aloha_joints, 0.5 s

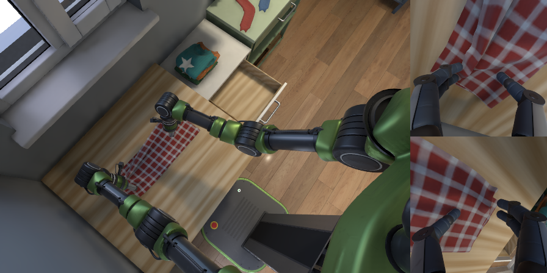R joints -12 28 61 17 -96 65, 629 -116 793, 23 -29 -93, 57 -73 37, 66, tips 0 -42 145, 12 41 146, -12 41 147. L joints 5 39 37 13 -114 21, 606 245 778, 0 1 -100, -91 -42 -1, 65, tips 0 42 145, 12 -36 147, -12 -44 146. Torso joints 646. Base. Camera 285 133 1918, 15 -24 -96, -79 -61 3
[0.087, 0.683, 0.650, 0.230, -1.983, 0.367, 0.51, 0.000, 0.042, 0.145, 0.012, -0.036, 0.147, -0.012, -0.044, 0.146, -0.216, 0.481, 1.068, 0.290, -1.680, 1.136, 0.52, 0.000, -0.042, 0.145, 0.012, 0.041, 0.146, -0.012, 0.041, 0.147, 0.646, 0.000, 0.000, 0.000]

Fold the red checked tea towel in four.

[0.085, 0.781, 0.458, 0.197, -1.913, 0.298, 0.60, 0.000, 0.044, 0.145, 0.012, -0.044, 0.147, -0.012, -0.054, 0.146, -0.218, 0.481, 1.058, 0.281, -1.670, 1.135, 0.53, 0.000, -0.044, 0.146, 0.012, 0.041, 0.146, -0.012, 0.041, 0.147, 0.645, 0.000, 0.000, 0.000]
